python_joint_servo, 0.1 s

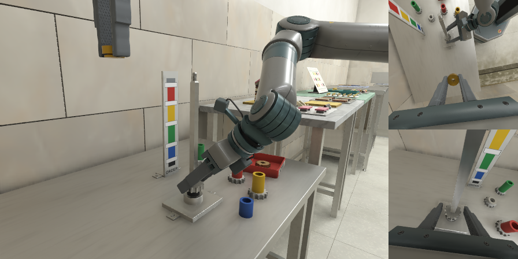R joints 98 -10 -119 94 -127 81 124, 649 130 63, 70 -11 -71, -14 -99 0, 66. L joints 130 34 -125 73 123 -90 106, 681 324 353, 0 0 -100, -97 23 0, 33. Torso joints 581. Base. Camera 385 588 318, 49 -84 -23, -86 -50 1
right.servo_j([1.707, -0.176, -2.079, 1.645, -2.209, 1.410, 2.171])
right.gripper.move(0.066)
left.servo_j([2.261, 0.599, -2.189, 1.277, 2.145, -1.574, 1.845])
left.gripper.move(0.033)
torso.move(0.581)
base.move(0.000, 0.000, 0.000)

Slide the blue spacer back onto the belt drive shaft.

right.servo_j([1.710, -0.182, -2.073, 1.669, -2.206, 1.430, 2.190])
left.gripper.move(0.001)
